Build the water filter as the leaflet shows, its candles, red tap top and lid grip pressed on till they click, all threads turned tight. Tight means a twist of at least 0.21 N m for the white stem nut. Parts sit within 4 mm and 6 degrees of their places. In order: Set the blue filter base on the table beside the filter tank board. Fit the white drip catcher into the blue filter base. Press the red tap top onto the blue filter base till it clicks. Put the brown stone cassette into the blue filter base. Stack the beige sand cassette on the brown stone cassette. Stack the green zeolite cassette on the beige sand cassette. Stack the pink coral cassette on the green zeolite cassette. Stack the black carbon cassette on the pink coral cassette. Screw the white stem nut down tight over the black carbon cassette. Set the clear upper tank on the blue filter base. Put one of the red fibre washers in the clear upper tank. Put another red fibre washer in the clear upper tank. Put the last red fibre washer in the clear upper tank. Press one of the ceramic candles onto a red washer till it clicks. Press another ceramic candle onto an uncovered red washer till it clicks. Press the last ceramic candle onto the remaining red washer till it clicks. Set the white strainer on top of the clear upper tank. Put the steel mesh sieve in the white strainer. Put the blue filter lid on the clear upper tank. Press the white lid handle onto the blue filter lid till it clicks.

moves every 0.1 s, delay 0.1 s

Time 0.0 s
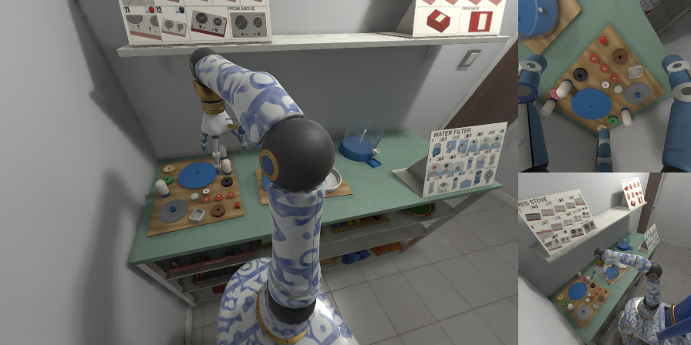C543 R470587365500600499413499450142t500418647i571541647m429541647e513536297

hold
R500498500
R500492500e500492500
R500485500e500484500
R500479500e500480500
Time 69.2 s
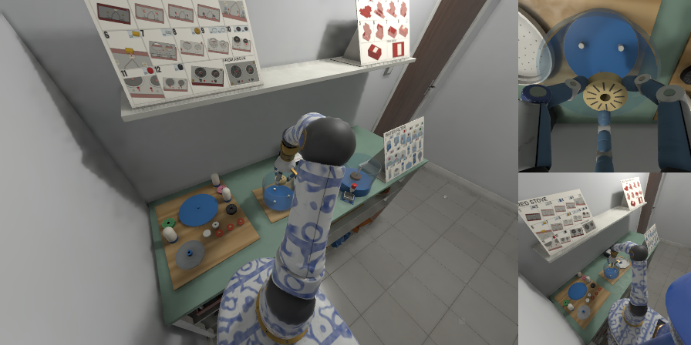C543 R530648396493599511400493500048t500469646i527516646m471516647e533545318

R555494508
R554494507
R553494507
R553494507
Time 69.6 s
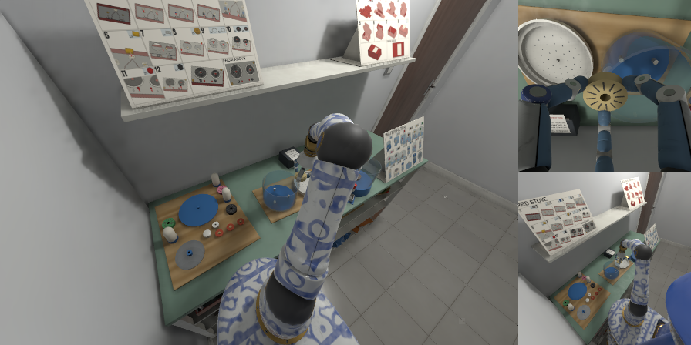C543 R554645399493599511400493500048t500469646i527516646m471516647e542549320

R554494508
R554494508i488494496m514493495
R552495507
R541496505
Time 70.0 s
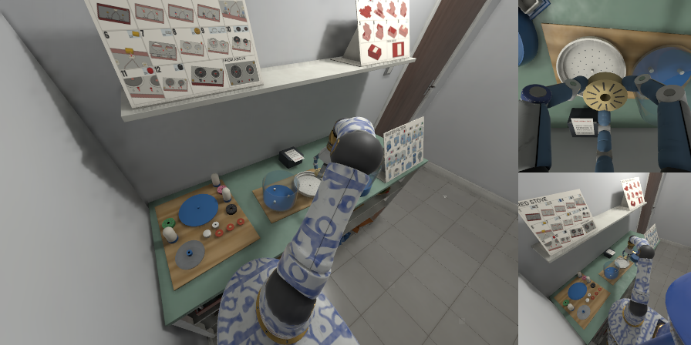C543 R581642403493599511400493500048t500469646i527516646m471516647e555559325

R529497504
R515498502
hold
hold
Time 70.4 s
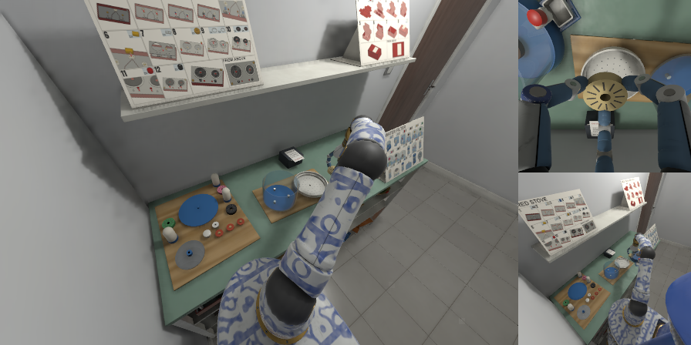C543 R592641404493599511400493500048t500469646i528516646m471516647e559563326

hold
hold
hold
B499498500
B494492500
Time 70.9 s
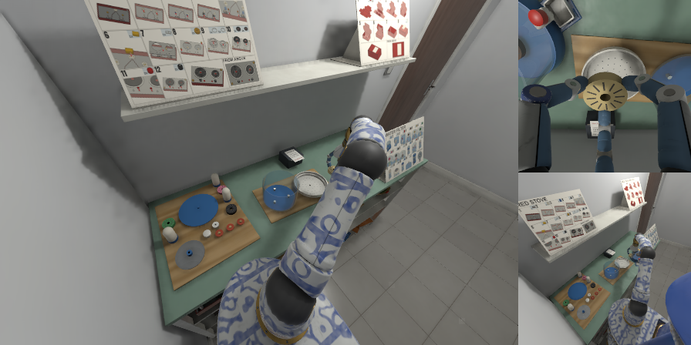C543 R592641404494599511400494500048t500469646i528516646m471516647e559563326

B490486500
B489484500
B492488500
B497494500
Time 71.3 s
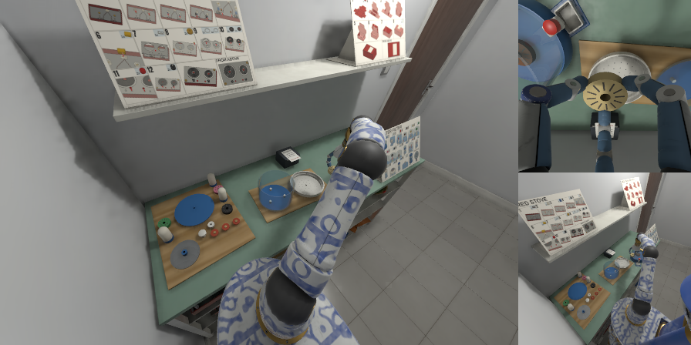C543 R592641404494599511400494500048t500469646i528516646m471516647e558563326

B500492500
B500484500
B500475500
B500467499
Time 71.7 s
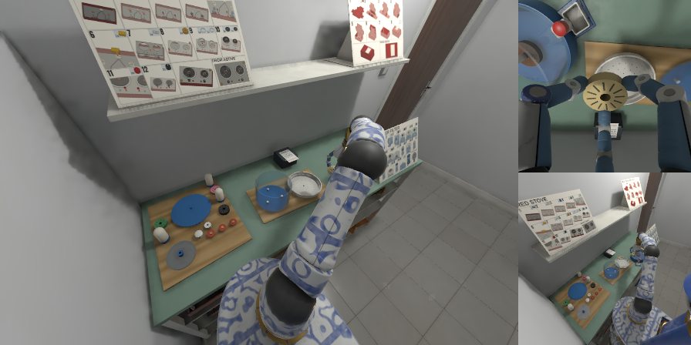C543 R592641404494599511400494500048t500469646i528516646m471516647e560563327

B500462499
B500458500
B500455500
B500456500
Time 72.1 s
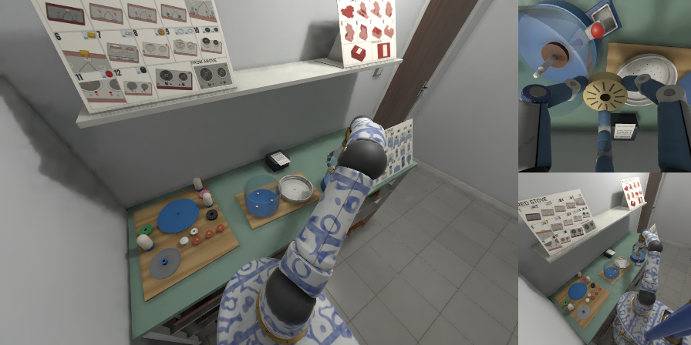C543 R592641404494599511400494500048t500469646i528516646m471516647e559563326

B500459500
Ri489495497 B500463500
B500471500
B500479500
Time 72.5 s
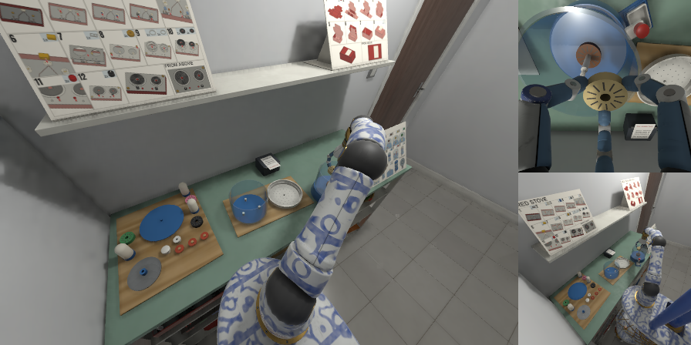C543 R592641404494599511400494500048t500469646i528516646m471516647e559563326

B500488500
hold
hold
hold
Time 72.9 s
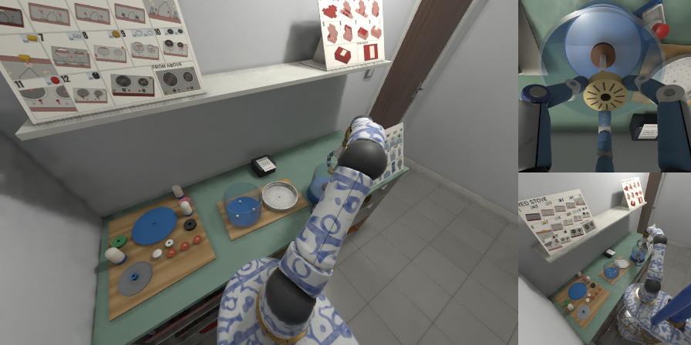C543 R592641404494599511400494500048t500469646i528516646m472517646e559563326

R501500500
hold
hold
R502509501
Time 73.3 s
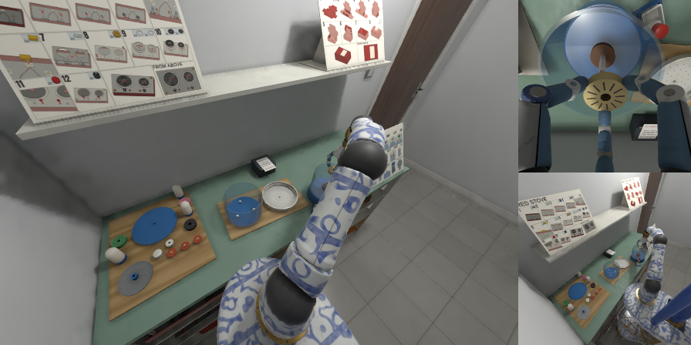C543 R592641404494599511400494500048t500469646i528516646m472517646e559563326

R504518503
R503516503
R501511501
R500510499
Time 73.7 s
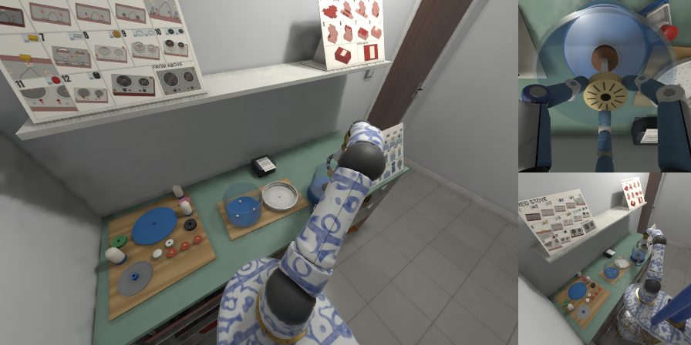C543 R593647405494599511400494500048t500469646i528516646m472517646e560566328

R500512500
R500520500
R500529500
R501533500
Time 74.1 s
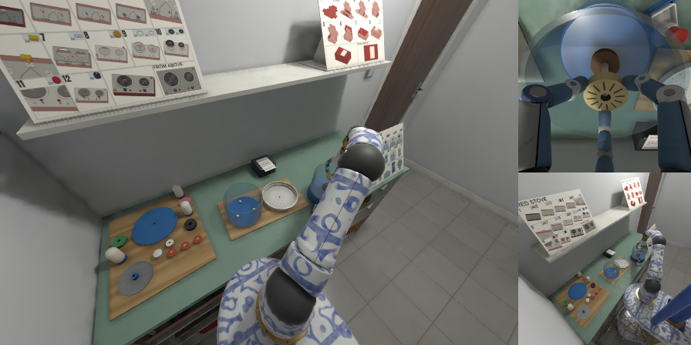C543 R593655405494599511400494500048t500469646i528516646m472517646e562569329

R500531500
R500525500
R500517500
R499508500
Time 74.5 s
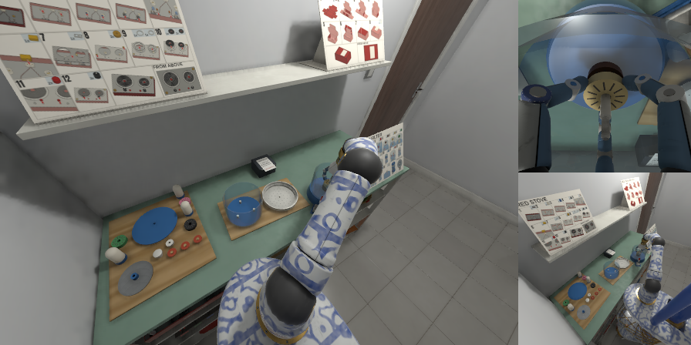C543 R593667405494599511400494500048t500469646i528516646m472517646e563572331

hold
Rm514491495
R500500500
Rt500507498i491496497m511493496
R500501500t500502499i497499499m504498499
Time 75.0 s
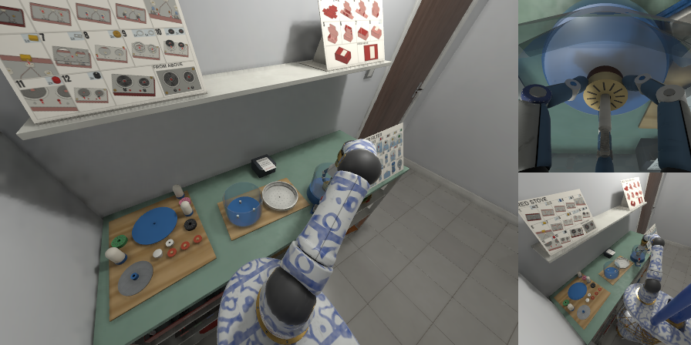C543 R593669405494599511400494500048t500469646i528516646m472517646e563573332

Rt500499500i501500500m500501500
Rt500499500i501501500m499501500
Rt500498500i502501500m499501500
Rt500498500i502501500m498501500
Rt500494500i505503500m495502500
Ri504502500m496502500
